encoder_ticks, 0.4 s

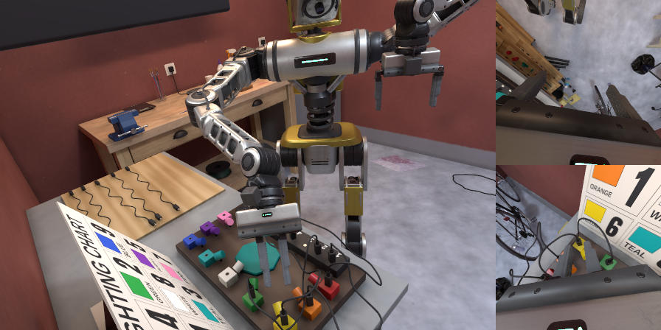R joints 81 14 -94 59 -126 44 48, 696 -51 112, 69 18 -70, 23 -97 -3, 22. L joints -12 127 34 140 -53 73 -120, 262 219 260, 0 0 -100, 0 100 0, 110. Torso joints 464. Base. Camera 1038 44 524, -84 -27 -47, -23 96 -15
2966,2210,983,2716,615,2545,2596,22,1907,3498,2436,3639,1448,2881,678,110,464,0,0,2048

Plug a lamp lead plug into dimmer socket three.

2996,2393,1074,2951,702,2670,2777,22,1907,3499,2436,3639,1448,2881,679,110,464,0,0,2048
